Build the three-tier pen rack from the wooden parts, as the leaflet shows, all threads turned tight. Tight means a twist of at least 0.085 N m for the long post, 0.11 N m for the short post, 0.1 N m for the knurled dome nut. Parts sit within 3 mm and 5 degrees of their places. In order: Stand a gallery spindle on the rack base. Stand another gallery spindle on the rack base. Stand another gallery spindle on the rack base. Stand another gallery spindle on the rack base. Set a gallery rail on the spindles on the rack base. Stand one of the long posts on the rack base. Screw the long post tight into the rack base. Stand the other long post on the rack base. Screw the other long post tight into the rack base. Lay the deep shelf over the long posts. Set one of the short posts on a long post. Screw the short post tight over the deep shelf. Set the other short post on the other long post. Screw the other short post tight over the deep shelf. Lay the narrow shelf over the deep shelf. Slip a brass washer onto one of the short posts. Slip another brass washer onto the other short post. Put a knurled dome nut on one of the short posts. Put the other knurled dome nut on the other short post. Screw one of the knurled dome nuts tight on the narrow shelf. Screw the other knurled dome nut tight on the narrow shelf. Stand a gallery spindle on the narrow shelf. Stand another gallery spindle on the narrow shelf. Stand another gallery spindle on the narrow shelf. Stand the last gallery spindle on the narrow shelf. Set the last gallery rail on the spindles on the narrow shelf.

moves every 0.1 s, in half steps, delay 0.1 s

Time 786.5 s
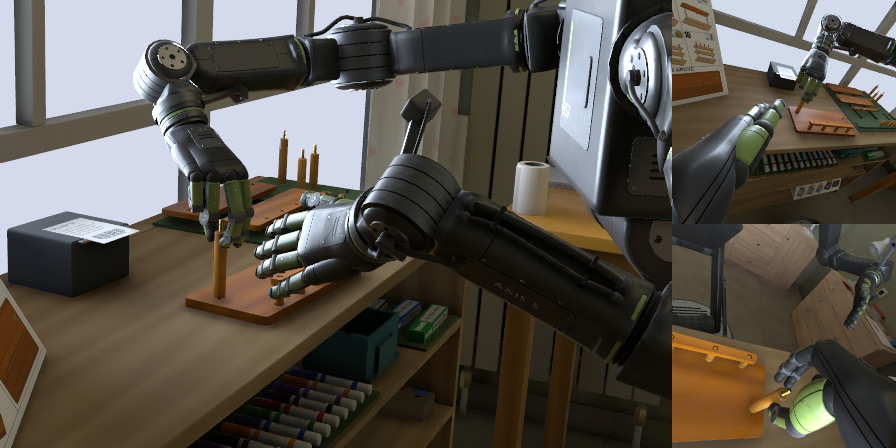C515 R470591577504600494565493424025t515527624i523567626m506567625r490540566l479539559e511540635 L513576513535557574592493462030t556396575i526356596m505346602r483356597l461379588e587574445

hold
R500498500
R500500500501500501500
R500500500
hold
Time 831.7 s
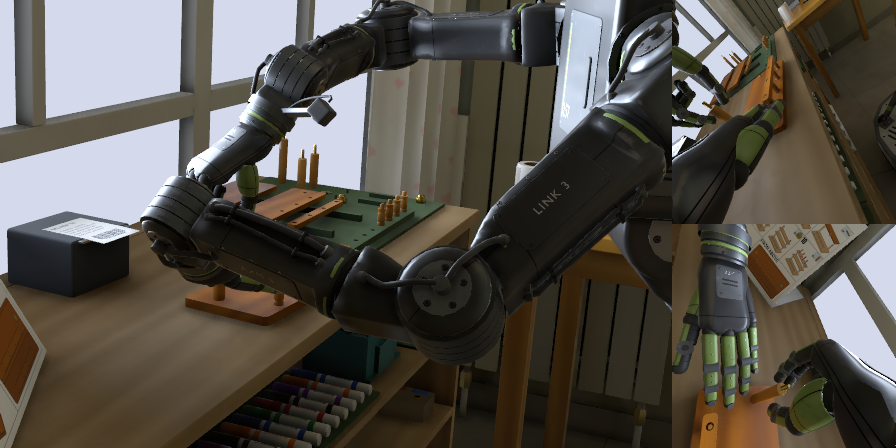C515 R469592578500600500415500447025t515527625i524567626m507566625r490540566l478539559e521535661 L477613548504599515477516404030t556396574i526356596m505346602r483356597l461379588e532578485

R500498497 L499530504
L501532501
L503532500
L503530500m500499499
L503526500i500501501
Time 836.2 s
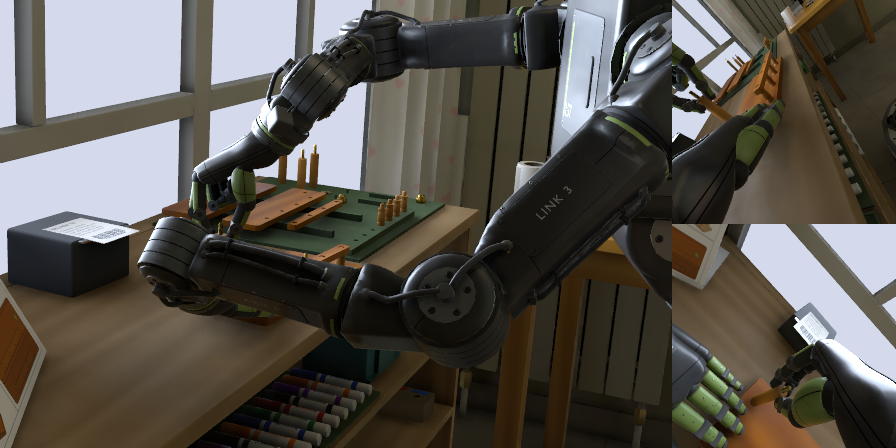C515 R470592577499600500402499518003t510538624i525557626m506555624r490543556l478542551e514538647 L477620550504597522477522405030t556396574i526357597m504346601r482355598l460379588e533581488

R500500497500536500500t514526488
R500500497500536500500
R500500497500522500500t515526488i495483492
R500500497499508499500 Li500502503m499517515
hold
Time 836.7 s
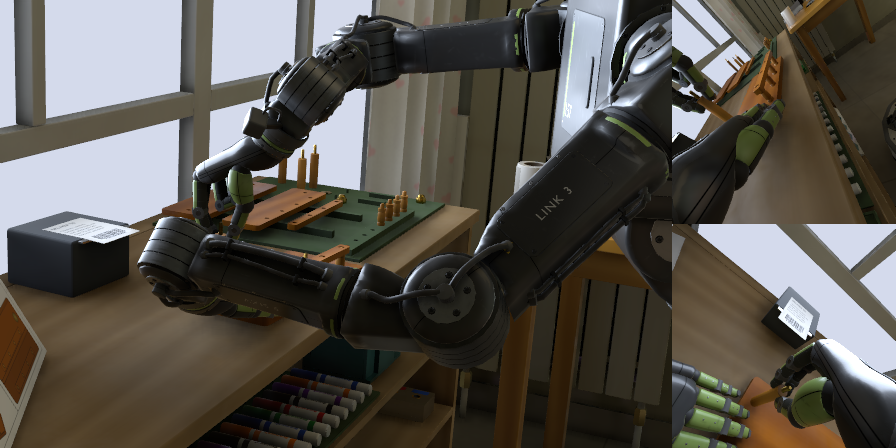C515 R470592577500600500409499541003t510538623i525557626m506555625r490543556l478542551e513540641 L477620550504597522477522405030t556396574i526357597m504346601r482355598l460379588e533581488

Rt516526488i495482492 Lm499517516
R500500497500502500500 Li500502502r501501501
R500500497500516500500t517526488m499489495 Li501501502
R499500496500530500500
R499500496499536499500 Lm499518516r500501501
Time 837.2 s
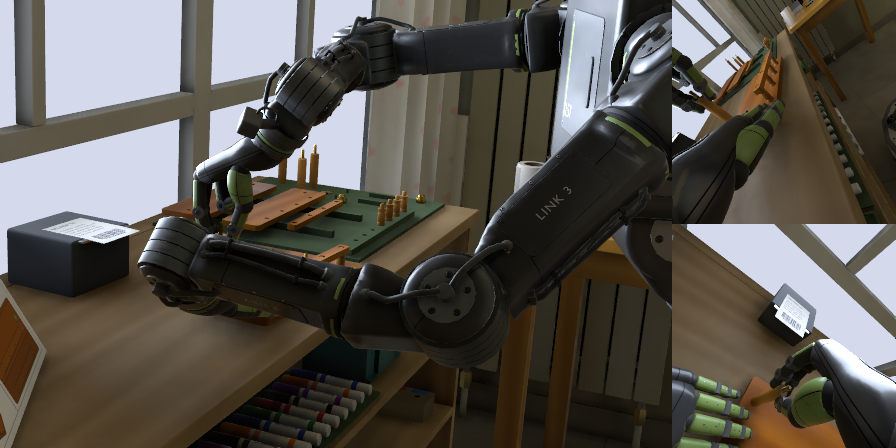C515 R470592577499600500414499551002t510538623i526556626m506555625r490543556l478542551e512541638 L477620550504598522477522405030t556396574i527356597m504346601r483355597l460379588e533581488

R499498496499534499500e493502468 Li500501501m499518517r500501501
R499498499500522500500 Li500502502
Rt508525489i495487494m500490494 Lm499519517
Li500501501
R499498499 Li500502502
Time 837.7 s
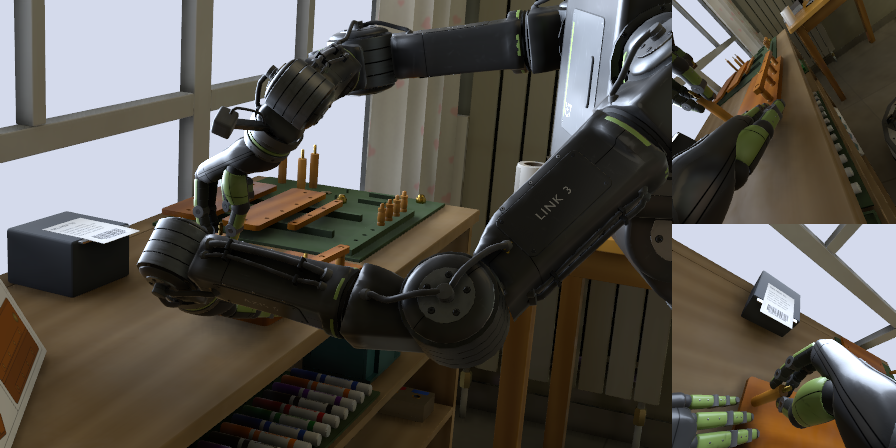C515 R470592577499600501423499564001t507540623i525556625m505555624r490543556l478542551e511541634 L477620550504598522477522405030t556396574i527356597m504346601r482355597l460379587e533580488

Rt508518493i496490496m500492496
Rt503506499i499496499m500497499 Li500502502
R499498499499492499500t500499500i500501500m500501500 Li500502502m499520517
R497498500499454499500t501497500i501503500m500503500
R499498501499412499500t501495500i500505500m500505500 Lm499520518
R500496503499390499500t505489500i501510499m501512500r500498504l500498504e529476596
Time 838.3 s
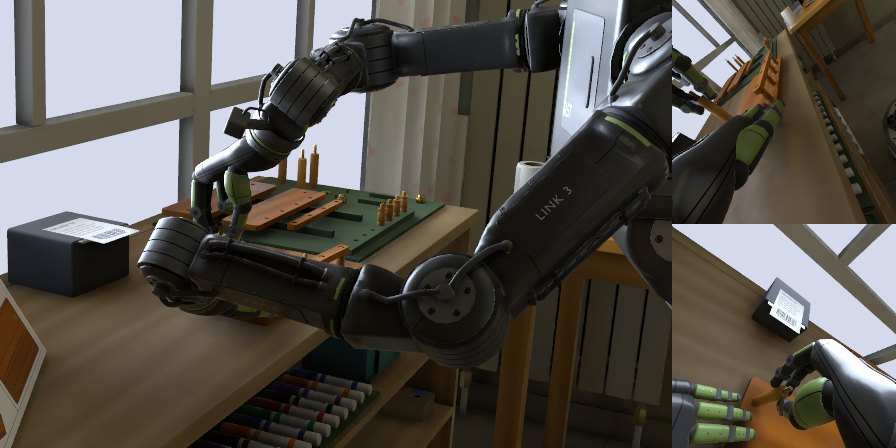C515 R469592577500600500404500526011t507534623i526560626m505559625r490543556l478542551e513540642 L477620550504597522477522405030t556396574i527357597m504346601r482355597l460379587e533580488

R501498504499386499500t508490501i499508500r500499504l500499503
R501498501499388499500t507493501i498505500m501506501r500498507l501498506
R501498501499394499500t504498501l500500503e529472559
R500496503499430501500t501501500m500499500r500500504l500500503 Lm500521518
Rm500499500r500500502l500500502
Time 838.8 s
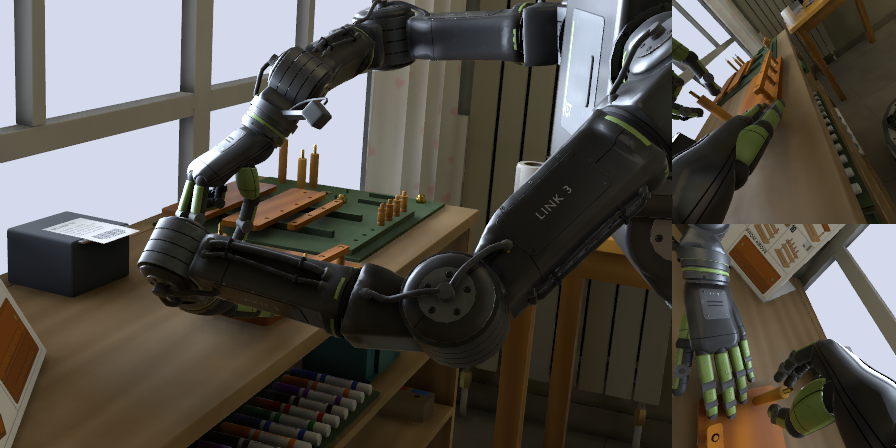C515 R469591577500600501414500449026t515526624i524567625m506567625r490541563l478540557e520533660 L477620550504598522477522405030t556396574i527357597m504346601r482355597l460379587e533580488

Rt500501500r500500502
Lm499521518
Rr500500502l501500501 Lr500500501
R500502500
R500504500499498499500t500504500i500495500m500495500l501499501 Ll500498497
R503502500l500499501 Lm499521519
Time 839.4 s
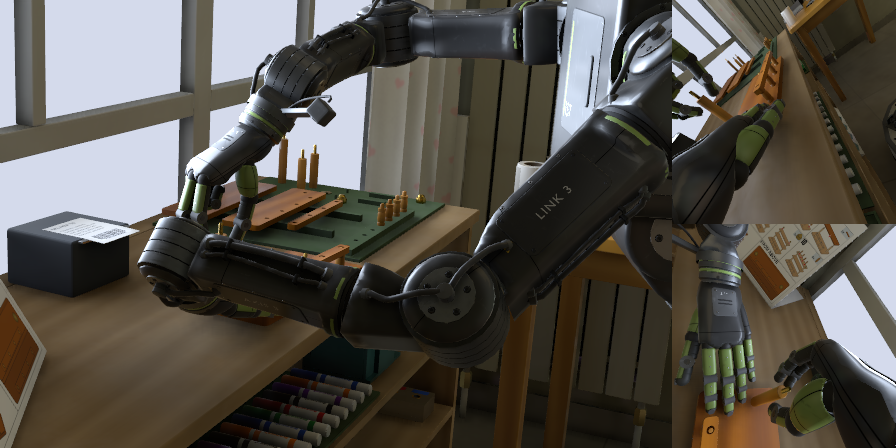C515 R469592577500600500415500447025t515527624i524567625m506567625r490541566l479540559e521534660 L477620550504597522477522405030t556396574i527357597m504346601r482355598l460378587e533580488

R501500501500500500500t500504500i500495500m500495500
Rt500504500i500495500m500495500 Lr500500499
Ri500495500m500495500 Lr500501500
R501498499t500504500i500494500m500495500 Lm499521518r500500499
Rt500504500i500499499m500494499 Li499501502m499522518
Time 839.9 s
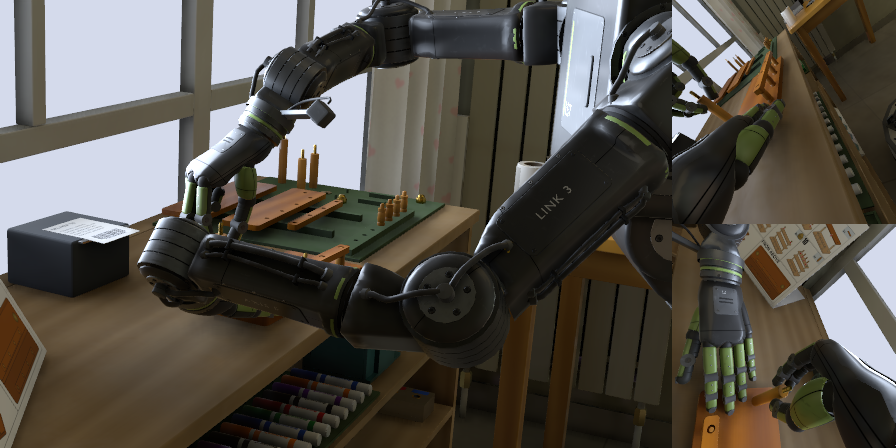C515 R469592577500600500415500447011t515533624i524560626m506558626r490541566l479539560e521534660 L477620550504597522477522405030t556396574i527357597m504346602r483356599l460379587e533580488

Rt501503499i499497499m500498499 Lm499520517
Rt502513496i498492497m500494497r500500498l500500498 Lm499521518r499499498
Rt502518493i498489496m500491495r500500497l501500497 Li500502502r499499497
Li500501501r499499497
Rt502518493i498489496m499490495r500500497l501501497 Li500502502r500499497
Rt502517494r500500497 Li500501500r500498496
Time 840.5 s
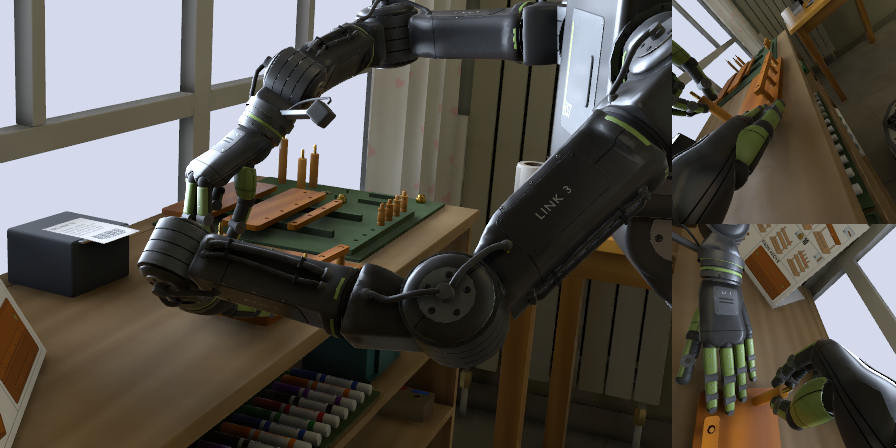C515 R469592577500600500415500447007t515535624i525558625m506557625r490541563l479539556e521534660 L477620550504597522477523405030t556396574i526357598m504347602r482356599l460379587e533580488

Rl501500498 Li500500499r499497494
Rr500500497l500500498 Li500501500r499497493
R500498500500502500500 Li500501501r499496492
R501498501500514500500m500491496r500500497l500500498e494494492 Li500500501r500497495
R503498500500528500500 Lr501501503
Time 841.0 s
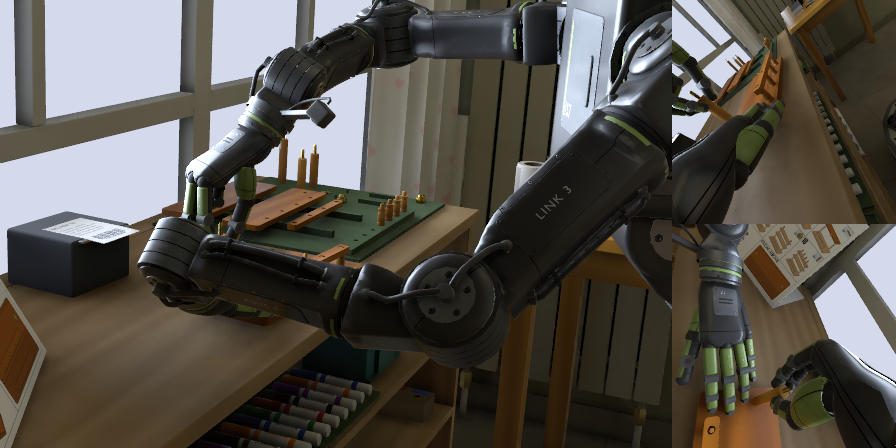C515 R469592577500600500413500450007t515535624i525557625m506556625r490540559l479540553e520533660 L477620550504597522477522405030t556396574i526357597m504346601r482352592l460379587e533580488

R501498499500536500500t502518494r500501498l500501498 Li500501502r501504507
R501498499500538500500t503519493m499490495 Lr501504506
R503500500501538501500t504522491i497489496m499488494r500501498 Li500500501m499522519r500502502
R503500500501538501500t505517494i497491497m499490495r499501499l500501499 Li500501501
R500498500501538499500r499501499 Li500502502r500500499
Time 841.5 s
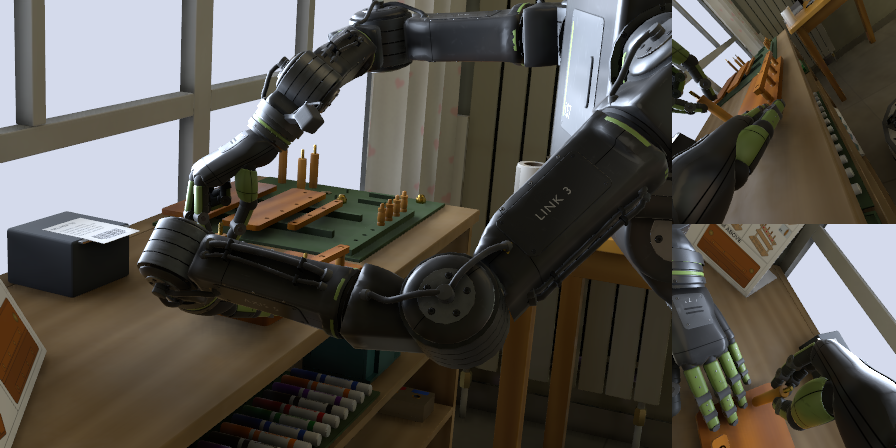C515 R469592577499600500401499486005t511536623i524556625m505557625r490542557l478541551e518535655 L477620550504597522477522405030t556396574i526357598m504346601r482355597l460378587e533581488

R500498500501536499500t507518494i497490497r499501499 Li500505505m500523519r500501500
R501500501500524500500t509521492i497490496m500488494r500502499 Li501500500r500500501
Rt510523490i497489495m500487493 Li501500499
Rt511524490i497489495m500486493 Li501499498
Rt512524490 Li501500498r500500499
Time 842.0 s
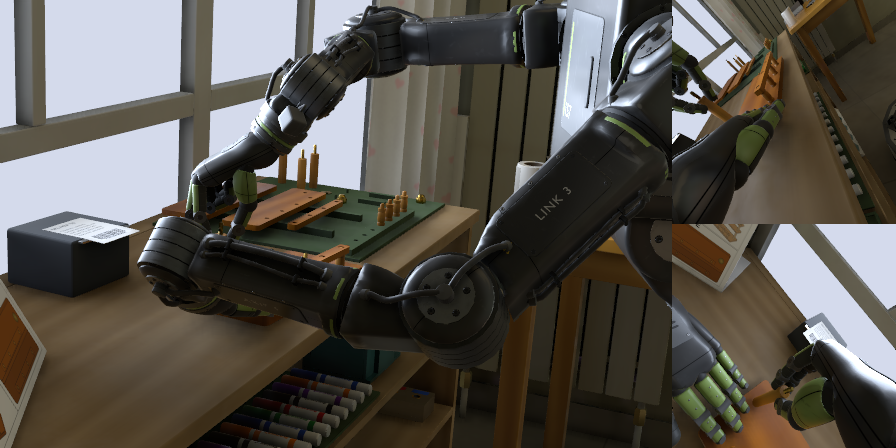C515 R469592577500600499400500500005t510537623i524556625m506557625r490543556l478541551e516537652 L477620550504597522477523405029t556396574i527357598m505347602r482355598l460378587e533580488

R501498501501502499500i497488495m499485492 Li500500498r500500499
R501500501501514499500e493492487 Li500500497m499521518
R501500501500528500500
R501500501500536500500t513524490m501486493 Li500500497
R500500500500538500500
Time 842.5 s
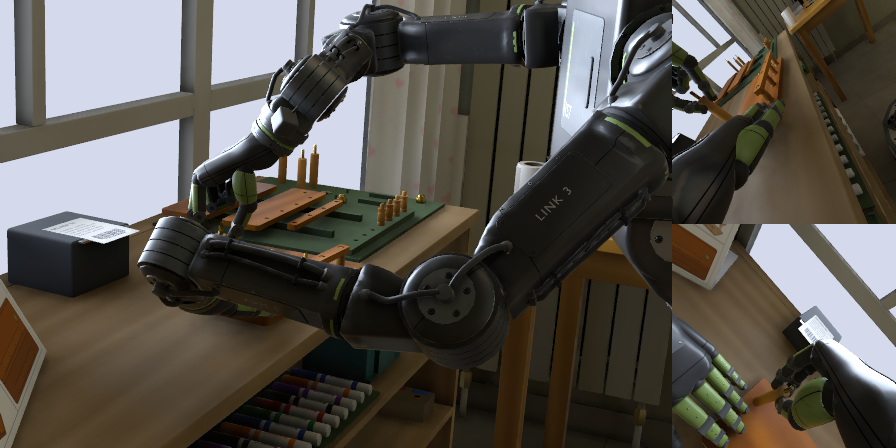C515 R470592577500600499401500516003t509538623i524555625m504556625r490543556l478541551e514536648 L477620550504597522477522405029t556396574i527358596m504347602r482356599l460378587e533581488

R501500501501526499500 Li500499500r500499497
Rt515524490i496486494 Li500499501r500499497
Lr500499497
R503500497500500500500 Li500501502r500499496
Li500501501
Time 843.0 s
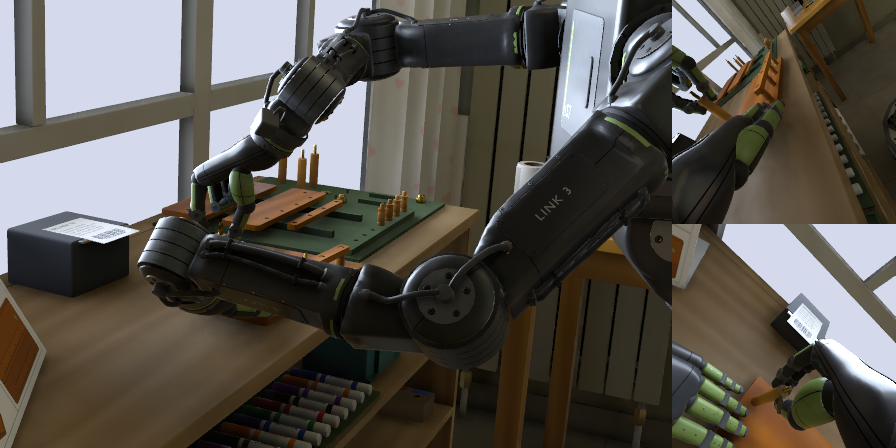C515 R469592577500600500404500528004t510537623i523557626m507556625r490543556l478541551e513537645 L477620550504597522477522405030t556396574i527356596m504346602r482355598l460378587e533581488

R503500497500502500500t516524490
R501500496500514500500 Lr500499500
R501500496500528500500 Li500501501r500502503
R501498496500536500500t518524489m498486492 Li500500501r500502504
R501498493499536499500 Li500501501r500501501
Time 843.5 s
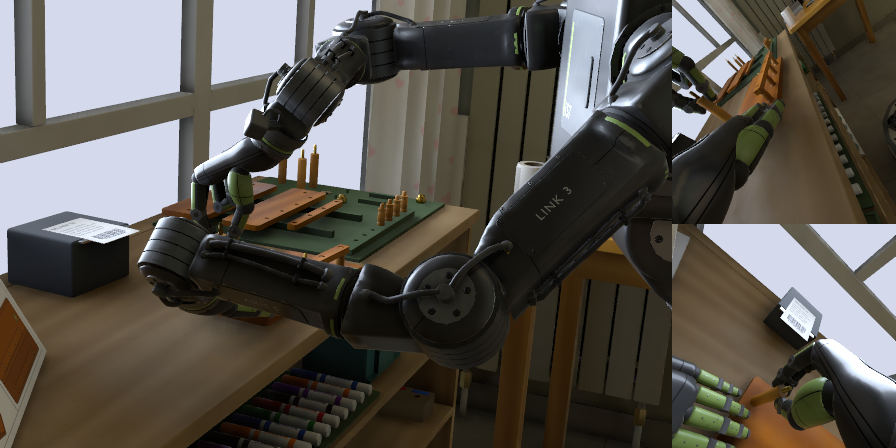C515 R470592578500600501412500547001t511538623i523559626m506548621r490543556l478541551e512538641 L477620550504597522477522405030t556396574i527356596m504346602r482356598l460378586e533581488

R500498492499524501500t517524489i498482493m499496498 Li500500501m500522518r500501501
Ri497481492m500499500 Lr500499500
Lr500500501
R497498494499500499500t515523490m500497498 Li500500499r500499500
Lm500522519r500499498
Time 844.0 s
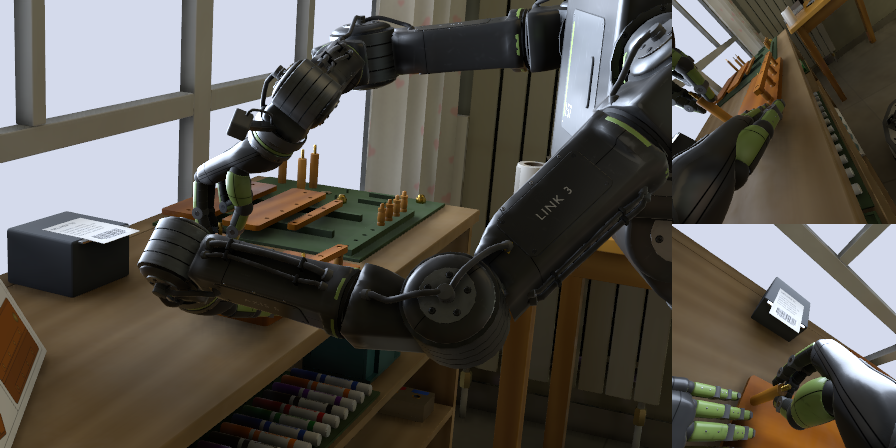C515 R470592577500600500415500553001t512538623i523559626m506548621r490543556l478541551e511539638 L477620550504597522477522405030t556396574i527356597m504347602r482355598l460378586e533581488

Lr500501500
Rt512519492i498485494m500498499 Li500501500r500500499
Rt505507498i500494498m500499500 Li500499498r500500501
Rt500499500i500501500m500501500 Li500499498
Rt500497500i499503500m500503500
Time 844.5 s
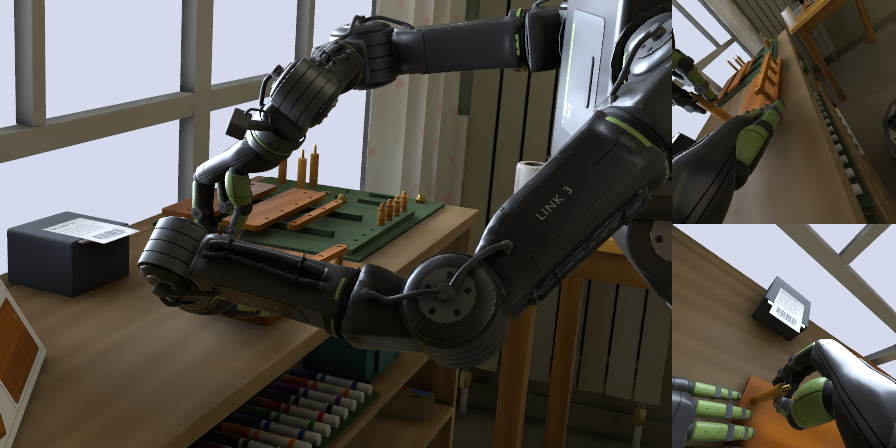C515 R470592577500600500415500553002t511537623i523560626m506548621r490543556l478541551e511539638 L477620550504597522477522405030t556396574i527357598m504347602r482354597l460377586e533581488

Rt501495500i499505500m500506500 Li500499497
R500498494t502488500i500511499m500517502r500499502l500499501 Li500499497
Rt503489501m500521504r500498506l500498505 Li500499497
Rt502493501i501504499m501525505r500498504l500499504 Li500498496
Ri501499500m501513503r500498506l500500505 Li500498495
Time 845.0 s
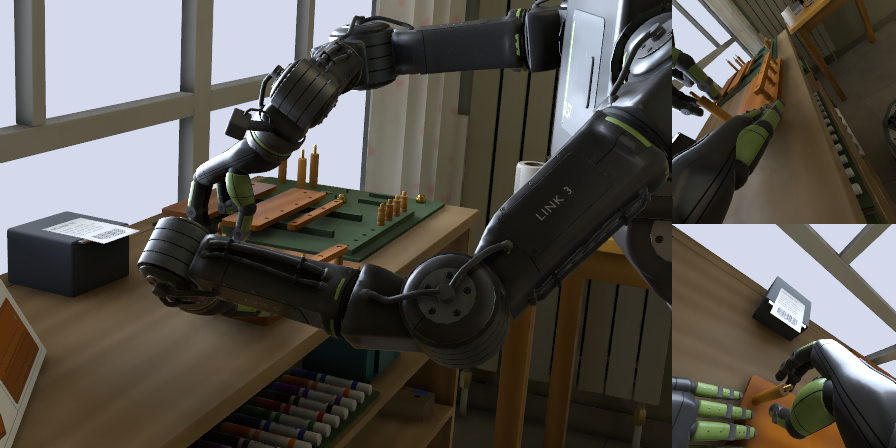C515 R469593577500600500415500553030t514525624i523571625m506568624r490541560l478540554e511540637 L477620550504597522477522405030t556396574i527357597m504346601r482355597l460377586e533581488

Rm500502501r500499505l501499504 Li500497494l500499498
Rm500495500r500499505l501499504 L506518494i500497494r500502502
R501496501t501500500m500495500r500500502 L506502494i500501501
R500490500r500500501 L503482494i500501503m500523519r500502501
R500482500 L498462490i500504506r500499498
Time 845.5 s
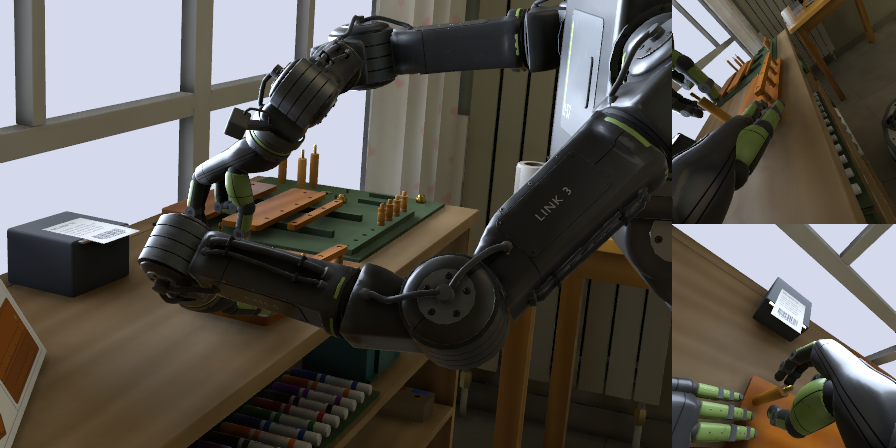C515 R469592577500600500415500553030t515524624i524569625m506569625r490540565l479539559e511539637 L477618550504598520477521405028t556396574i527355594m504352607r482357599l461378587e533580487

R503472500e497480500 L494448480489498500500i500502503m501519514r500498498
R503452503e497470506 L488442458490486493500m500514509
R501434507e497466506 L487438436490472482500m500498499
R503432531e505462530 L509438431488456469500m500484489
R506442557e513452552 L538438439490444459500m500481486
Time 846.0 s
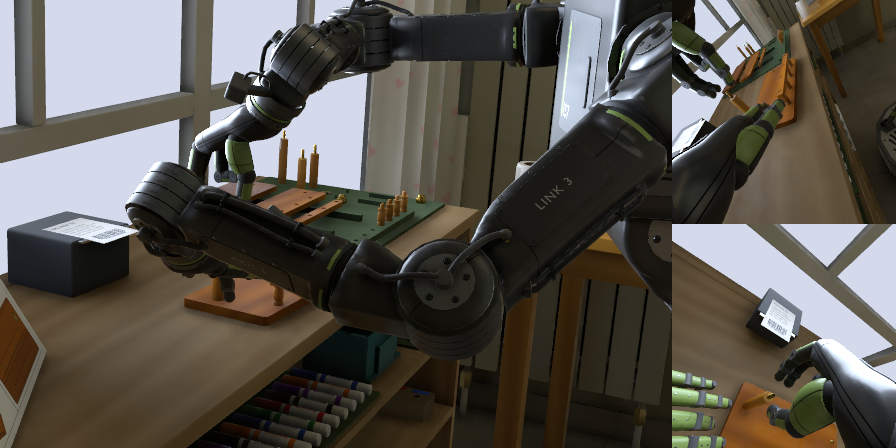C515 R469578581500600500415500553029t515524624i524569625m506569625r490540566l479539559e511531640 L477602536517598513504513401023t556396574i527357597m504359614r482355597l461378587e532575478

R506466548e512458542 L560444447495436453500m500486488
R503486520 L569444453501434453500m500492492
L573450451507436453500m500494494
L572448450512436453500
L574450450519436455500
